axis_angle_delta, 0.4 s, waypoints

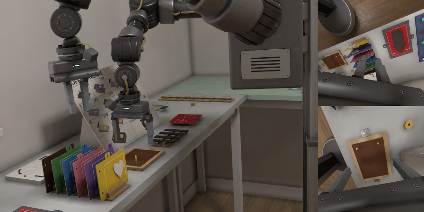R 460 0 78, 0 0 -100, 98 -22 0, 110. L 494 299 260, -2 0 -100, 73 69 -2, 25. Base. Camera 42 1255 499, 24 -94 -24, -97 -23 -8

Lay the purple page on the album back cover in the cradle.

right position: 0.0 0.0 0.0
left position: -0.4 -4.7 -3.3; rotation: -0.02 0.03 -1.00 26.5
base: 0.0 0.0 0.0
